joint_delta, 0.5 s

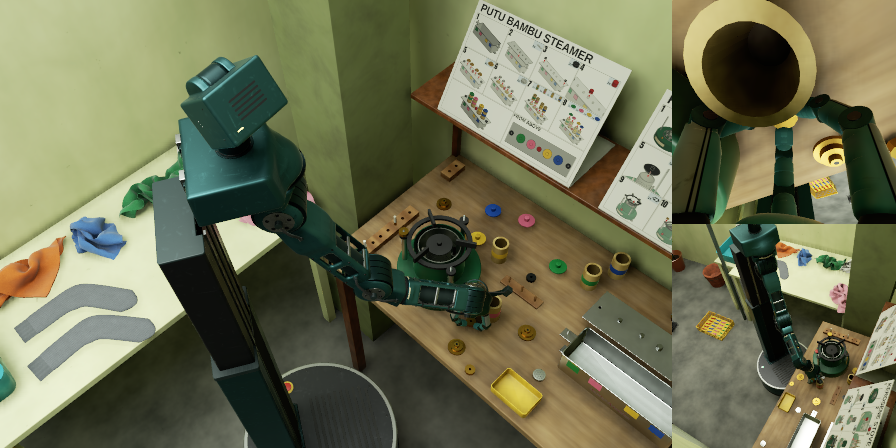R joints 11 22 46 44 -60 91, 502 -17 17, 0 0 -100, -53 -85 0, 21, tips 0 -19 152, 16 9 152, -17 10 152. Torso joints 845. Base. Camera 111 -838 1648, 5 61 -79, 97 -22 -11

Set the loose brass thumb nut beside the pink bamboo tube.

R500489538490480521514t500491500i508504500m493504500 B500500500
